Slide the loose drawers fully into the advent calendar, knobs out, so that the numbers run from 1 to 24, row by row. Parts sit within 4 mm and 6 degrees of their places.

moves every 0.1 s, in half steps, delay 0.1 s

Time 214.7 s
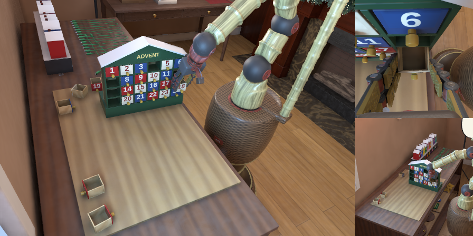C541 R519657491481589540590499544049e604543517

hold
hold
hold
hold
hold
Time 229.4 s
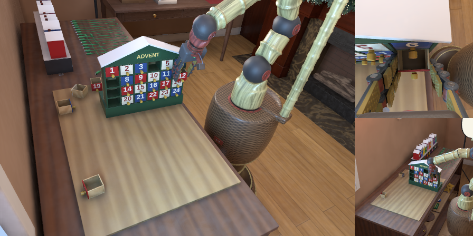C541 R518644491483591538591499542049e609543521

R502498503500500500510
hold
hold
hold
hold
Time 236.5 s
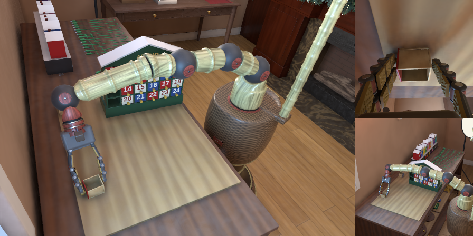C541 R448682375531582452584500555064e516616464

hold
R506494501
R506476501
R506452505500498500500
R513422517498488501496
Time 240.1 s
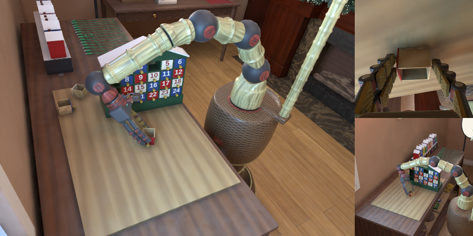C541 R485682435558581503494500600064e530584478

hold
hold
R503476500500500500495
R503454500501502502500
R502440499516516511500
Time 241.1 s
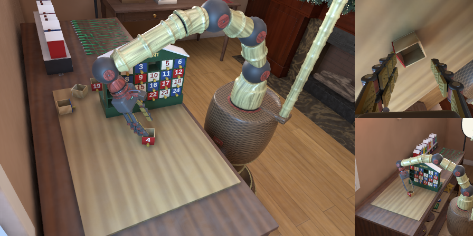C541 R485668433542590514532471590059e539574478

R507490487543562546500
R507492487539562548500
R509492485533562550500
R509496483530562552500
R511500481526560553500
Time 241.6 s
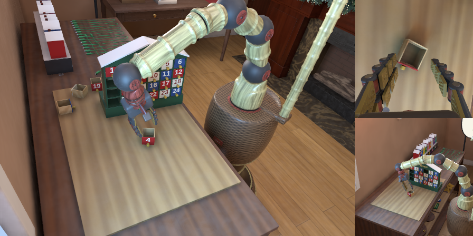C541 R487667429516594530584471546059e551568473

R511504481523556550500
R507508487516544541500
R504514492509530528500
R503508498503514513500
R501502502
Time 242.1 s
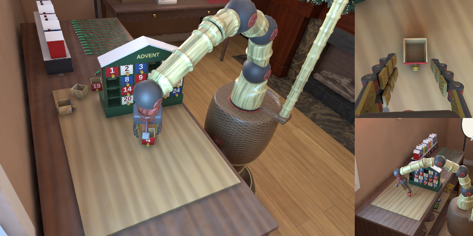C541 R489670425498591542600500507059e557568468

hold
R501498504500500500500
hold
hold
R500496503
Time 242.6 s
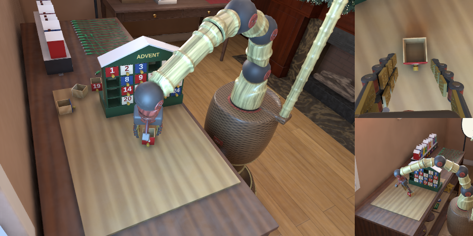C541 R489670425497591542600500506059e558568467

hold
R498496504
hold
R498496504
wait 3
R504508512
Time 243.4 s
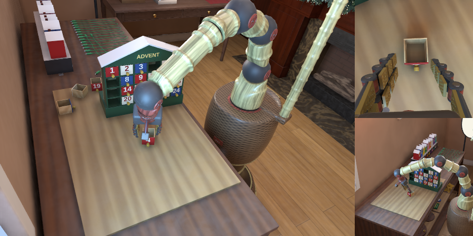C541 R488670426497591542600500506059e558568467

R506520521
R505538524
R503546518
R503546510
R502536506500500500486
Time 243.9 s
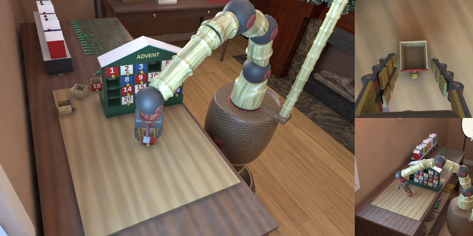C541 R489678429498591542600500506059e557569468

R502520503
R501506502
R501498502
hold
hold
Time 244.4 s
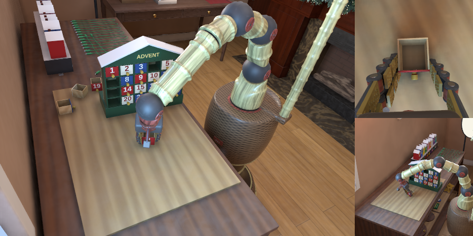C541 R489682429498591542600500506049e556571467

R500494503
R501474504500500500494
R502450509500496500500
R511418527503488500500
R521400550506478501500
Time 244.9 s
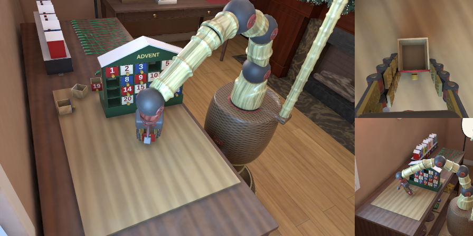C541 R490676430497590542600500508049e557569469

R528390569510468503500
R529392581512464503500
R531394582514462502500
R528396582514460502500
R524398587512462503500
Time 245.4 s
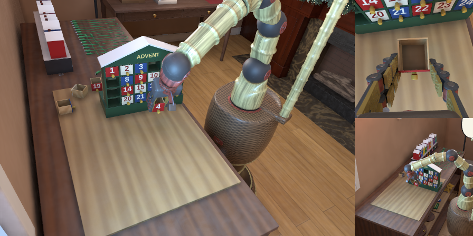C541 R497650448481587546593501537049e575553485

R518406592511468504500
R504430590508478504500
R488458580506488501500
R483484556504496499500
R486494534
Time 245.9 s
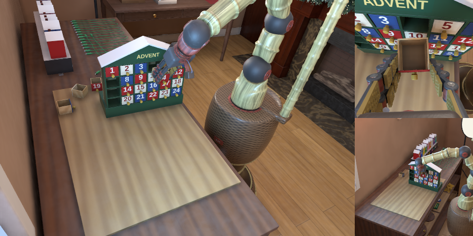C541 R499633469469583546583500556049e592543504

R494498515
hold
R502496503
hold
hold
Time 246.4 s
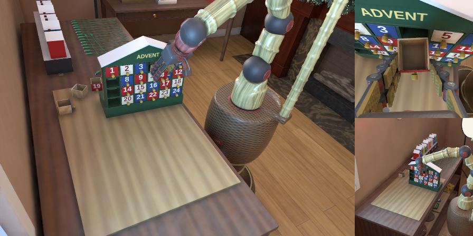C541 R497633472469582547583500556049e592543506

hold
R501498502
hold
R501498502
R501498502
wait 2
R499498506
R497496510
R497496512
R497494512498498501500
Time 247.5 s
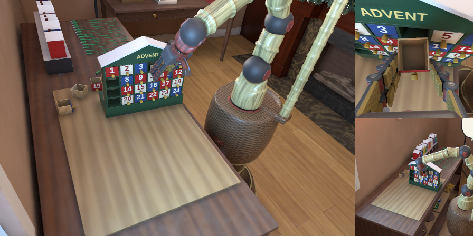C541 R497633472469582547583500556049e592543506

R500498513
R501500512
R503502510499502498500
R497498510496506498500
R495496509495508496500
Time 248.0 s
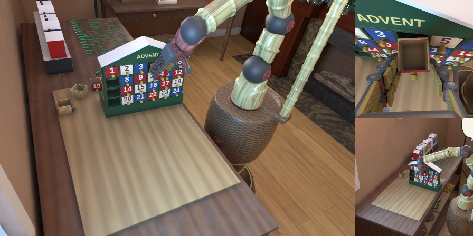C541 R497633474468583546583500556049e593543507

R493494513494508495500
R493494513492508496500
R491494512492508496500
R493494510495508496500
R493494510495508496500
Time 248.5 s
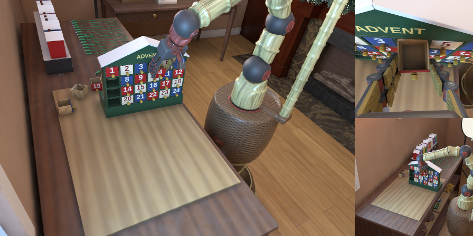C541 R495632476474586543586500551049e592542507

R493494510493508498500
R495494509493508498500
R493494510493506498500
R493494510495506496500
R495494509496506498500
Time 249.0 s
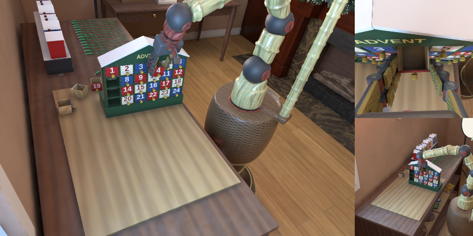C541 R493632478479589540589500545049e590542508

R498496504497504500500
hold
hold
hold
hold
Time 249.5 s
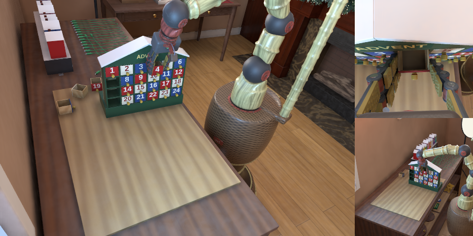C541 R492631479481590539590501543049e589542508

R501498502500500500510
hold
hold
R502496503
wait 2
R504498495
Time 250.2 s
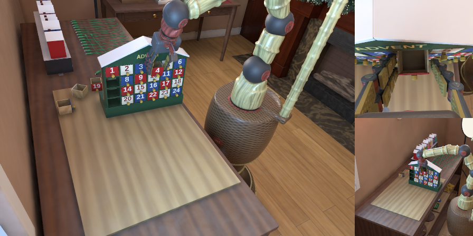C541 R492631479481590539590501543059e589542508

R511498479
R519498463
R524498456
R525498461
R525498481
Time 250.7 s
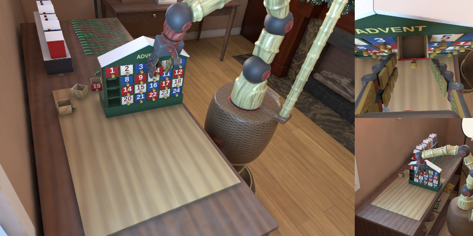C541 R495631473481590539590501543059e589542506

R522496503499500498500
R518496524
R510496535
R497498542
R487498543
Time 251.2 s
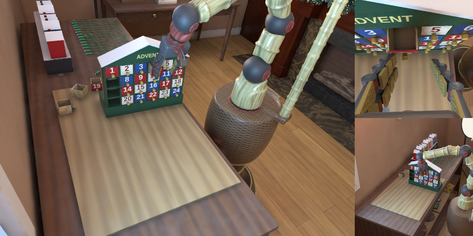C541 R500631473481590538590500543059e593542508

R484498538
R488498530
R493496520
R497496515
hold
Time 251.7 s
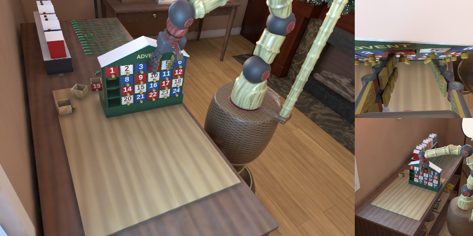C541 R497631481482591538590500543059e593541510

hold
hold
R508498484
R518498464
R525498451
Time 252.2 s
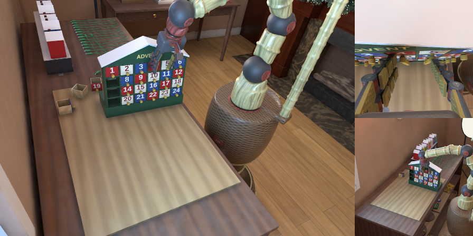C541 R497631481482591538590500543059e593541510

R525498453
R516498472
hold
hold
hold
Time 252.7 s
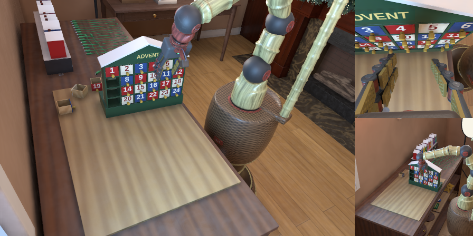C541 R501631472482590539590500543059e593542508

R501496502
R500490500e494494495
R501478502e494482495
R501464502e495470496
R502452503e499466498
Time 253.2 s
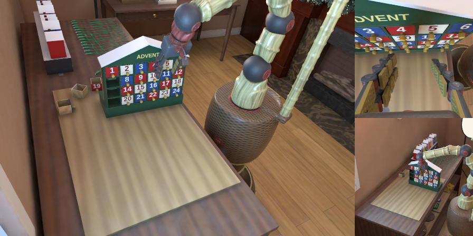C541 R501630472482590539590500543059e593540508

R501454502e498468497
R501462502e496470498
R500470503e494470495
R500468503e494468495
R502464503e495468496
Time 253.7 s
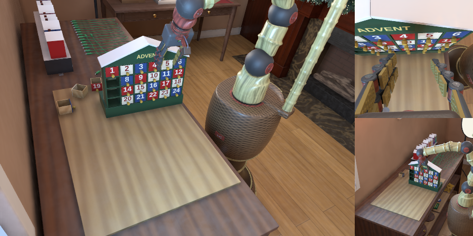C541 R501620472482590538590500543059e593532508

R502464503e495468496
R502464503e495468496
R500462503e495468496
R501464502e495470496
R501468502e494470495
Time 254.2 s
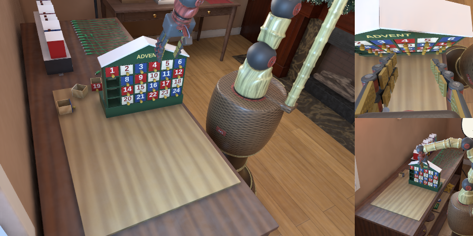C541 R501611472482590538590500543059e593523508

R501468502e494470495
R500466503e495470496
R501468502e495470496
R502466503e495470496
R502466503e495470496
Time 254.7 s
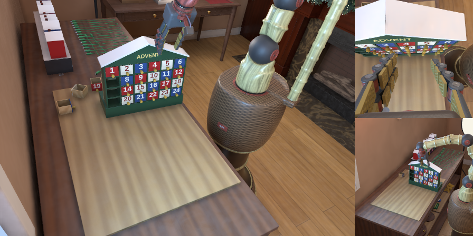C541 R501603472482590538590500543059e593515508

R500466503e495470496
R500468503e494470495
R501472502e494470495
Re494478495
hold
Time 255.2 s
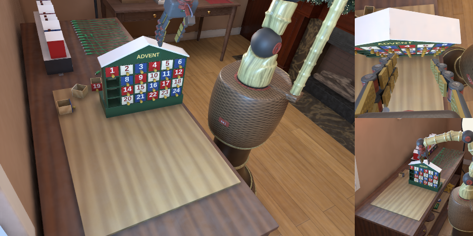C541 R501596472482590538590500543059e593507508

hold
hold
Re495500496
hold
hold
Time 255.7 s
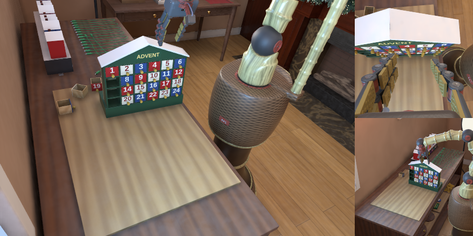C541 R501596472482590539590500543059e593506508

R523500510
R538502524497502500500
R519504558496502498500
R481504590492502496500
R438504603491502495500
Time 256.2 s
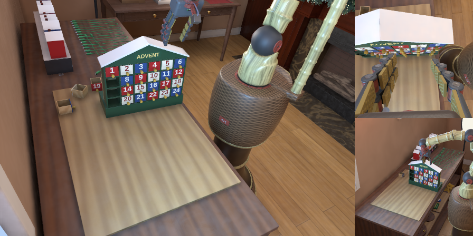C541 R506596477482591537591501542059e598505512

R410500599491502495500
R397500592491504495500
R395502590489504496500
R395510586490504497500
R394520582490504497500
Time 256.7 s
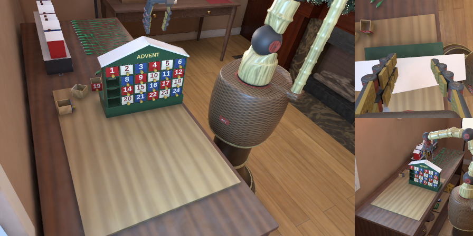C541 R484598501488595529592499540059e588506513

R394540569488504497500
R394558556488502497500
R401578538489502499500
R407590523489502499500
R418602508488504497500
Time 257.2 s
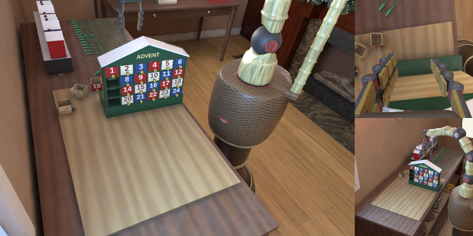C541 R457610517493598518593499537059e562513515

R424608500488504497500
R428612495489504499500
R427612493489502499500
R428614492489502499500
R430614491489502499500
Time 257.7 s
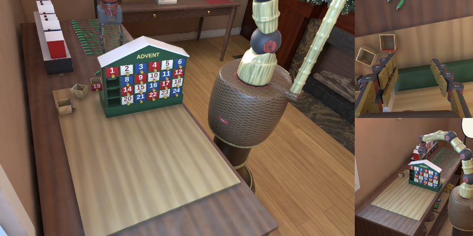C541 R437637518498600508594499533059e536530517

R430610491490502500500
R434602493493502500500
R450584493496502501500
R465560494497502502500
R484528495
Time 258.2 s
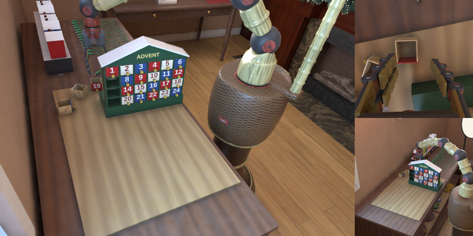C541 R419664517501600501595498532059e516553518

R496508498
hold
hold
hold
hold
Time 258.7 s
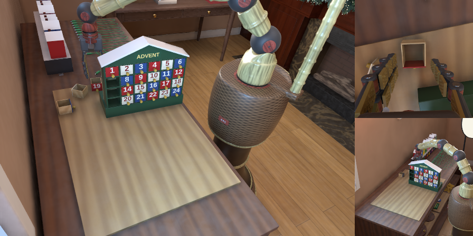C541 R417668516500600500595500531059e514557518

R503496498
R505494496
hold
R504496499
hold
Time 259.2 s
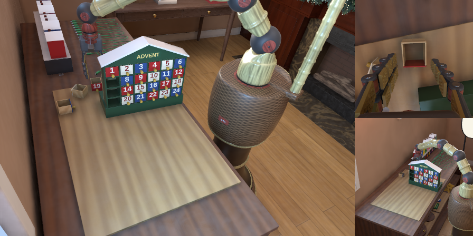C541 R417668516500600500595500531059e514557518

hold
R502506506
R501518512
R503538513
R502548509
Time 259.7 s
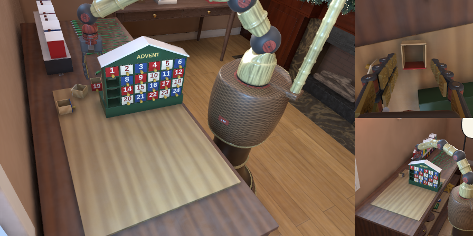C541 R417670517500600500595500531059e513558518

R504544505
R504532502498500501487
R503514500
R504504499
hold
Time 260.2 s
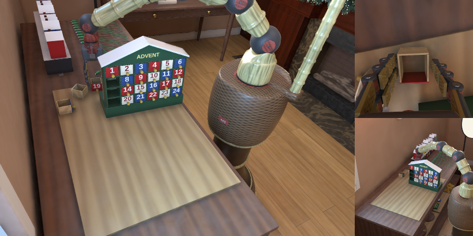C541 R416680518500600500595500531059e511563519

hold
hold
R503492500
R503474500
R500448497500498500496
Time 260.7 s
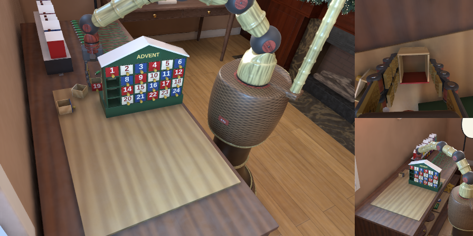C541 R416681518500600500595500531049e511563519

R492420483
R484410462500496500500
R468434426
R458466396500494497500
R465494376500494497500
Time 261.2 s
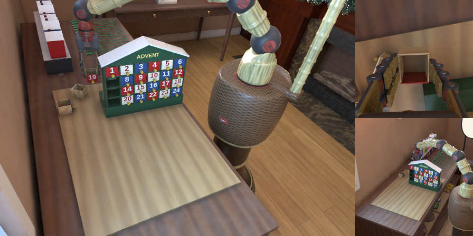C541 R413664511499600499594501533049e512559515

R480498369498494501500
R507496368500494503500
R527490371500494503500
R542494374498492501500
R549498377497492500500
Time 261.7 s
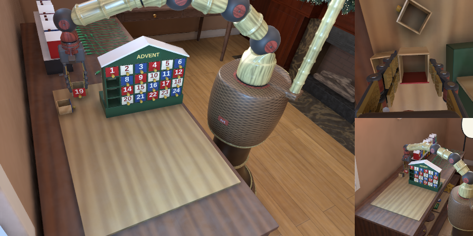C541 R409663478500600500592500538049e509566499

R557500381497492500500
R565498384497492500500
R582496397498492501500
R596494411500494500500
R614494438499494498500
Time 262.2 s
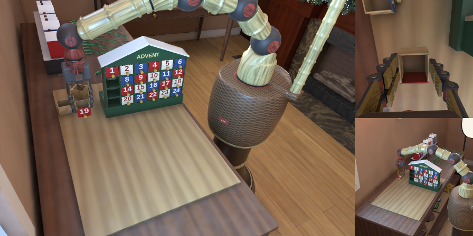C541 R424664448500600499589500545049e517559485

R625494462499492498500
R632494495499492498500
R632492517499494498500
R630494534500494497500
R627496541500494497500
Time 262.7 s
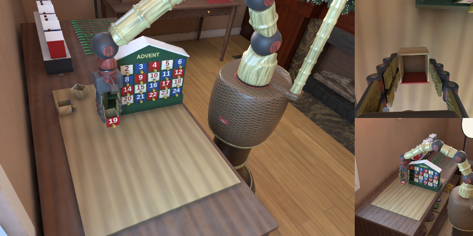C541 R455664440499600499587501550049e536541483

R625506545500494497500
R618518543500494497500
R584548531
R545572516500496497500
R515570506
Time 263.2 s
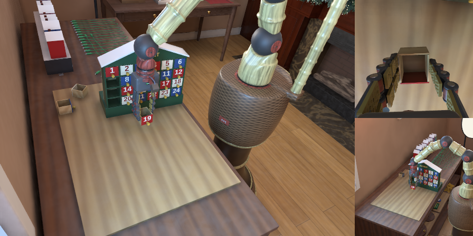C541 R484668450499600498584501554049e552529489

R501546502
R500520503
R505510504498500501510
R505504504
hold
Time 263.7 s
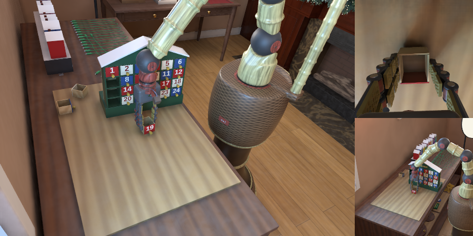C541 R485680450501600498583500555049e548534487

hold
hold
hold
hold
hold
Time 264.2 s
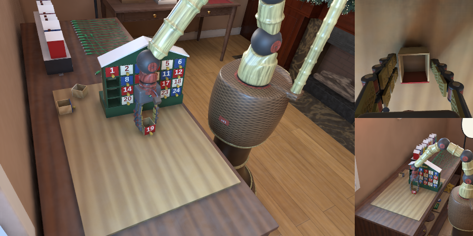C541 R486680450501600498583500555059e548535487

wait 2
R503478500
R503458500504500502500
R505436496516500511500
R510434490530500520500
R519450475544500527500
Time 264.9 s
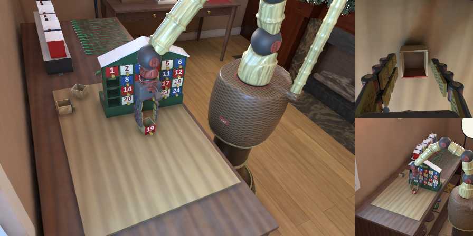C541 R486674450498600502583500555059e552531487

R525474463549500531500
R523500465539500525500
R515514473525500519500
R508512491
Re504526492
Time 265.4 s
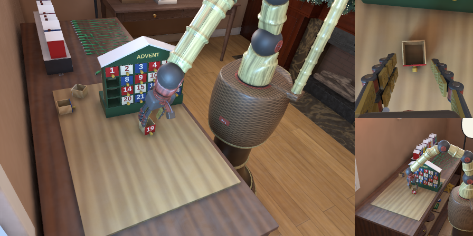C541 R490669443478592534584500555059e560533473

R499496506500500500500
hold
Re500512497
hold
hold
